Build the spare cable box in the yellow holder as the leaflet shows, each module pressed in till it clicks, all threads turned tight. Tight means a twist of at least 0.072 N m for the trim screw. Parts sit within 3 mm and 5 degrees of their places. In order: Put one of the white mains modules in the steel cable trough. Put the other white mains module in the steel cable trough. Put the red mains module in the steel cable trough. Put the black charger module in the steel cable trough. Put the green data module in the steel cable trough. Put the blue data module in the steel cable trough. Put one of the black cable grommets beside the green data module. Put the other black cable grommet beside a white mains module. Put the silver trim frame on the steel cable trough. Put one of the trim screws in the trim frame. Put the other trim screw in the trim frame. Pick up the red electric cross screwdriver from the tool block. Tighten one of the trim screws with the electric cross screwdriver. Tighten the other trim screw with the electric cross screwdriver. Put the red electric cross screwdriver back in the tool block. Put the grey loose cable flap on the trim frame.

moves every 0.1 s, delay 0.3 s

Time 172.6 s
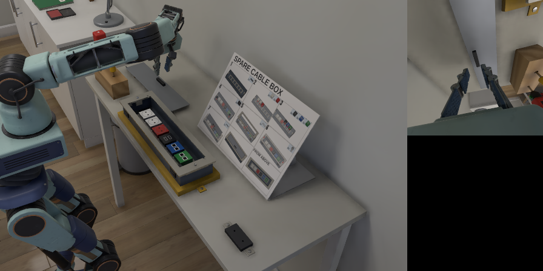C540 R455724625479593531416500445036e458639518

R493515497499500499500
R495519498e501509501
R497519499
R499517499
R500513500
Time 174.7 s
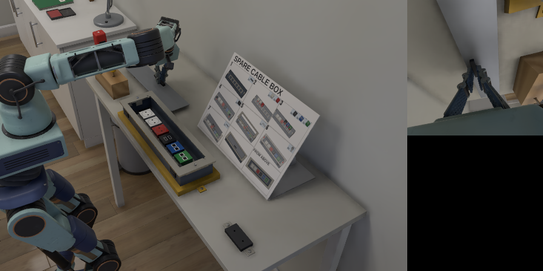C540 R453734624481593530416500446011e458643518

R498452478
R498458467
R497469459
R498480460e499485460
R498490466499502501500e498490467
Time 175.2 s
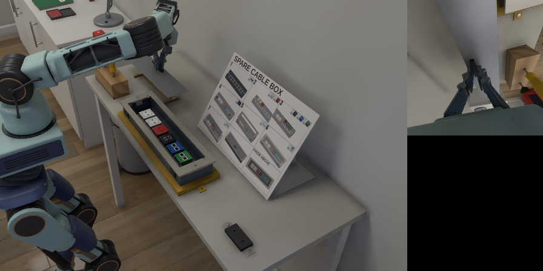C540 R453714619481593531416501446011e458631511

R498497473499508501500e496489472
R499498478500514501500
R499498479500516501500
R499499479499517500500
R499500480499519500500
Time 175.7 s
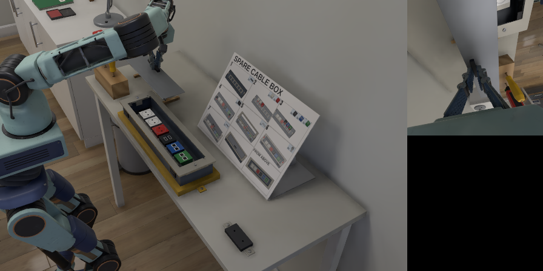C540 R452704600483593532413501451011e456621491

R499499481500519501500
R500499480500518501500e485479487
R499499480500518500500e483477490
R499499482499518500500
R499499482499518501500
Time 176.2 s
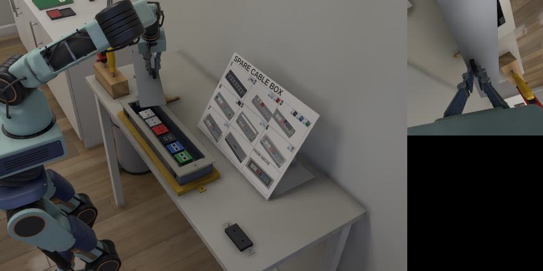C540 R451704589495593536401501484011e449608481

R500500482500518501500
R499500483500519500500
R498499483499519500500
R498499484499518501500e477477507
R500500483500518501500e477480508
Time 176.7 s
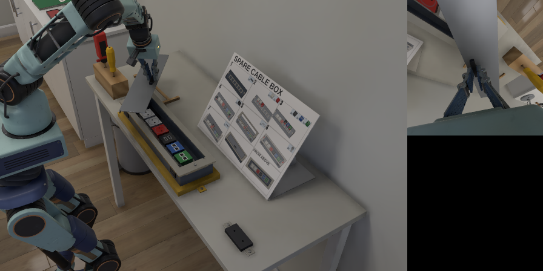C540 R452704579507593536402500519011e438594478

R500499483500519500500e475480510
R499499484500519500500e475481512
R499499484500519500500e476483513
R499500484500518500500e478486512
R500500484500518500500e479488512
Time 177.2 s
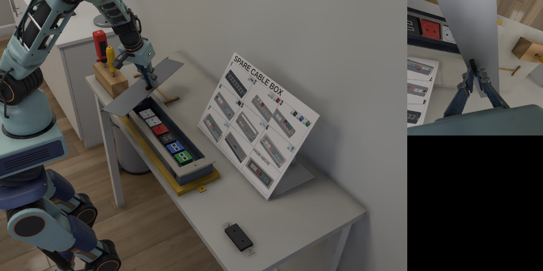C540 R451704570520593531415501553011e424581483

R500499484500519500500e480490512
R499499484500519501500e483492510
R499499484500519500500e486494509
R500499484500519500500e488495508
R499500484500518500500e489496507
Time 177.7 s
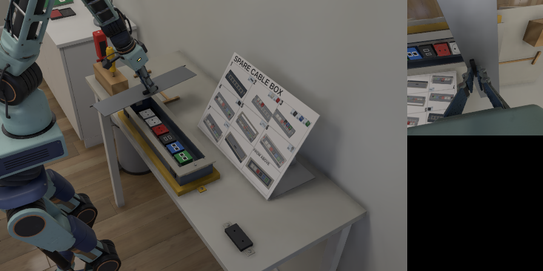C540 R451704562530593522439501580011e412573490

R500500484500519500500e491497506
R500499484500519500500e493498505
R500499484500518500500e494498503
R500499484501518500500
R500500483501519500500
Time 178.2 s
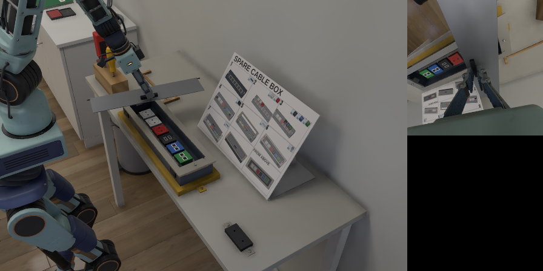C540 R451704553536593510472501596011e405570495

R500499483500519500500
R500499484500518500500
R500499484500518499500
R501499483500519499500
R501499482500519500500
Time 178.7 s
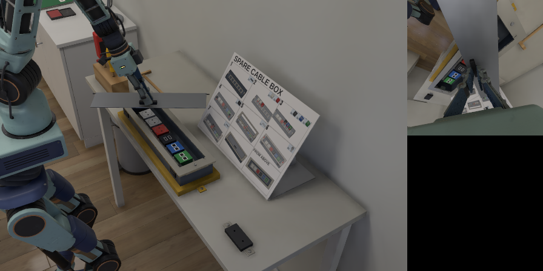C540 R451704544537593497508500600011e403569496

R502500482501519500500
R502499482501519500500e505502497
R503499483500518500500e507503497
R507499488500516499500
R510500494500516499500
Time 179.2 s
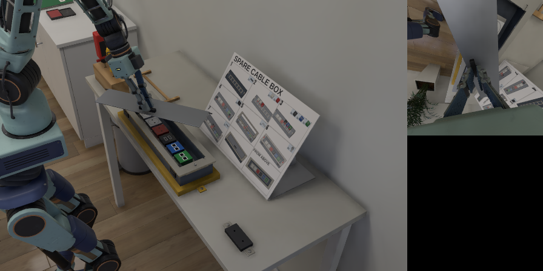C540 R452704534533593484543500590011e403569497

R512504500500517500500
R514509504501517500500
R511514504501517499500
R506517503500516499500
R502516502500511499500
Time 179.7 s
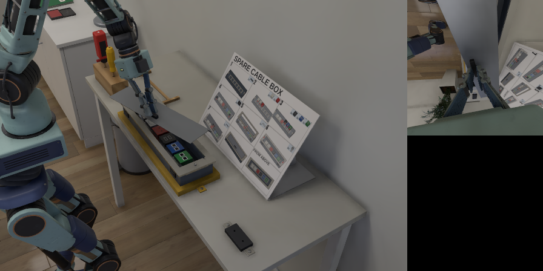C540 R456704529526593474570500571011e410572497

R501513501501505499500
R500506500501502500500
R499502500
hold
hold
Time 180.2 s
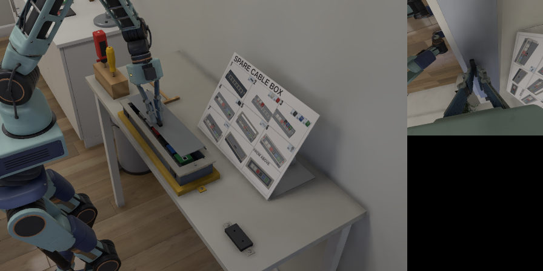C540 R459713530520593468585500552011e423580501

hold
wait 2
R499504498501500500500
R499509495502501500500e506504495
R500508496e506504496
R500505499
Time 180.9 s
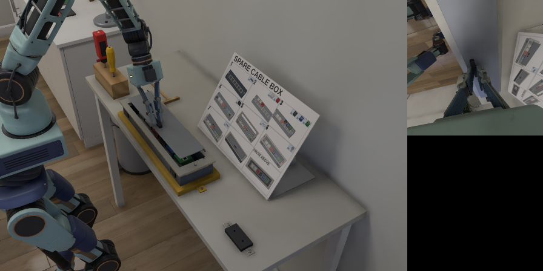C540 R459714530519593468586500551011e423580501

R499504500
R499505500
R500506500
R500506501
R500504501
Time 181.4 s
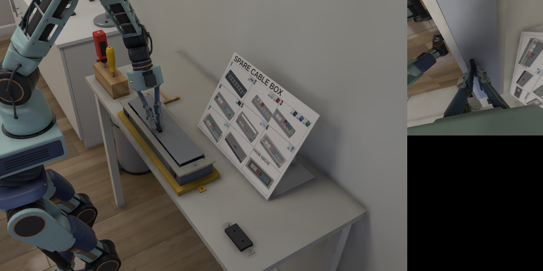C540 R459718529518593469586500550011e426582501

hold
hold
R500500500500500500514
R500499500
hold
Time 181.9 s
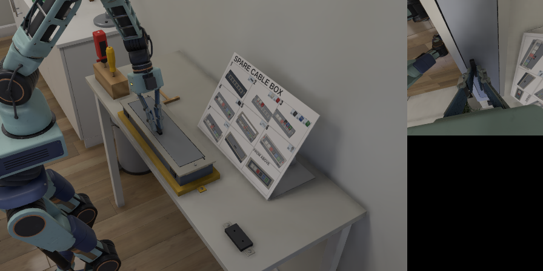C540 R459720529518593469586500551011e427583502

hold
hold
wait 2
R500492499
R499484499
R495477497
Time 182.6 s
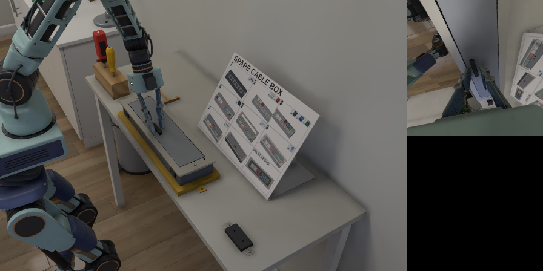C540 R459720529518593469586500551026e427583502

R490473495
R483467490
R477465486e452476488
R476466485
R477471486
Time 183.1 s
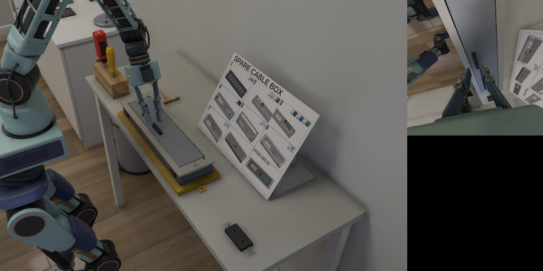C540 R457710528518594470586499551026e418577499

R482479490
R487486493
R494493496
hold
hold
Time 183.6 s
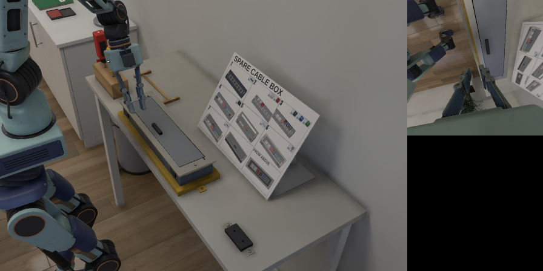C540 R445694521519594470586499551026e390566496

hold
hold
hold
hold
hold
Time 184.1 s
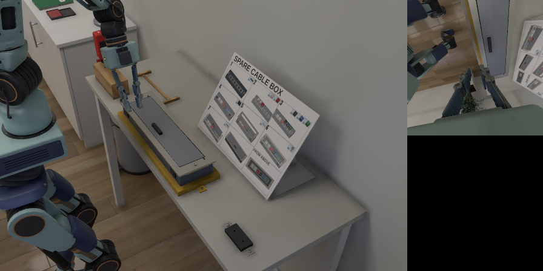C540 R444692520518594470586499551026e386565497

hold
hold
hold
hold
hold
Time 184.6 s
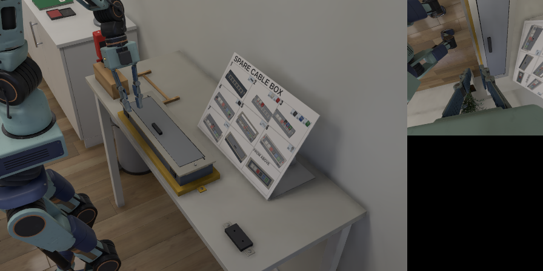C540 R444692520518594470586500551026e386565497

hold
hold
hold
hold
hold
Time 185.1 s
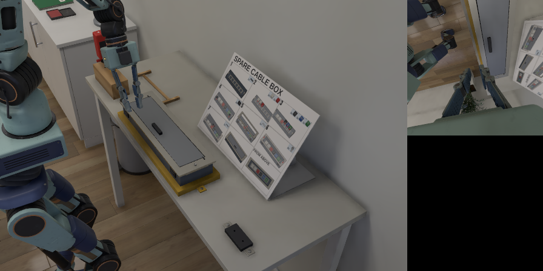C540 R444692520518594470586500551026e386565497

done
